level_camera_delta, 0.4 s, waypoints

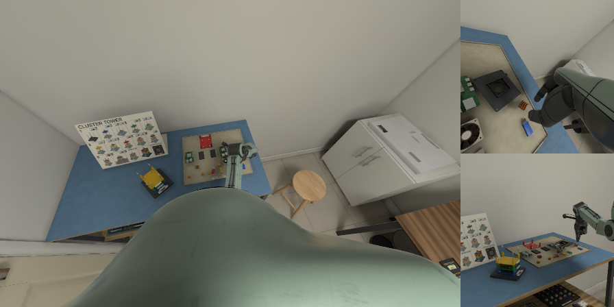R 100 844 502, -1 100 1, 72 0 70, 12, tips 20 34 149, 21 78 150, 8 52 90, -13 49 80. Base. Camera 912, 0 85 53, 100 0 0

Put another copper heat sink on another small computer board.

R508503502500506499499t500500500i500500500m499500500r500499499 B500500500
